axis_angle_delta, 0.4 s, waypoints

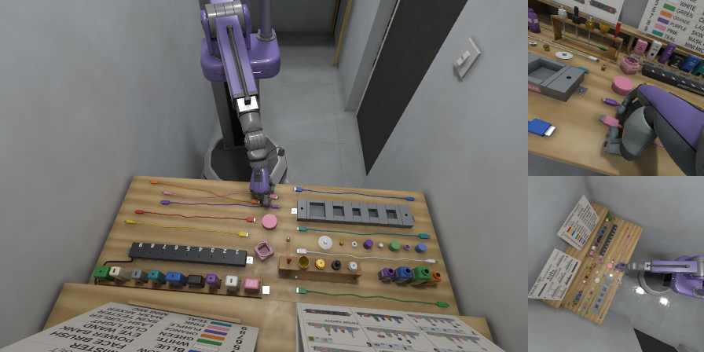R 648 121 7, 11 33 -94, 95 -31 0, 11, tips 17 27 104, 17 68 105, 7 37 86, -9 31 78, -18 32 70. Base. Camera 1130 62 891, -55 4 -83, 9 100 -2

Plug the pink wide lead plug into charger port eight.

position: 0.0 0.0 -1.3; rotation: -0.57 -0.17 -0.80 0.4; thumb: 0.1 0.0 0.0; index: 0.0 0.1 0.0; middle: 0.0 0.0 0.0; ring: 0.0 -0.1 -0.1; little: 0.0 0.0 0.0
base: 0.0 0.0 0.0
